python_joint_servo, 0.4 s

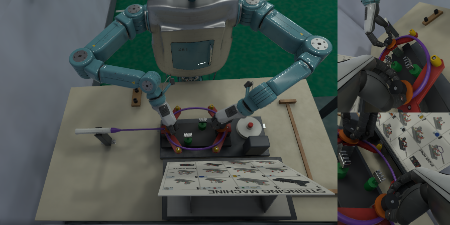R joints 100 44 -92 119 58 -66 58, 506 -110 178, -1 0 -100, 91 42 0, 26, tips 7 26 123, 25 66 124, 7 68 125. L joints 95 43 -86 100 101 -57 -25, 508 105 178, 0 0 -100, -23 97 0, 27, tips 17 -26 124, 24 -68 125, 5 -68 125. Torso joints 248. Base. Camera 868 -49 972, -47 -8 -88, 0 100 -9
right.servo_j([1.741, 0.771, -1.607, 2.082, 1.018, -1.147, 1.008])
right.gripper.move(0.026)
right.move_thumb(0.007, 0.026, 0.123)
right.move_index(0.025, 0.066, 0.124)
right.move_middle(0.007, 0.068, 0.125)
left.servo_j([1.661, 0.758, -1.495, 1.746, 1.767, -0.997, -0.430])
left.gripper.move(0.027)
left.move_thumb(0.017, -0.026, 0.124)
left.move_index(0.024, -0.068, 0.125)
left.move_middle(0.005, -0.068, 0.125)
torso.move(0.248)
base.move(0.000, 0.000, 0.000)

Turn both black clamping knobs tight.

right.servo_j([1.735, 0.679, -1.605, 2.102, 0.906, -1.400, 1.392])
right.gripper.move(0.010)
right.move_thumb(0.023, 0.050, 0.115)
right.move_index(0.022, 0.057, 0.122)
right.move_middle(0.006, 0.057, 0.121)
left.servo_j([1.616, 0.646, -1.417, 1.526, 1.977, -1.235, -0.947])
left.gripper.move(0.012)
left.move_thumb(0.016, -0.052, 0.115)
left.move_index(0.022, -0.054, 0.121)
left.move_middle(0.006, -0.055, 0.120)
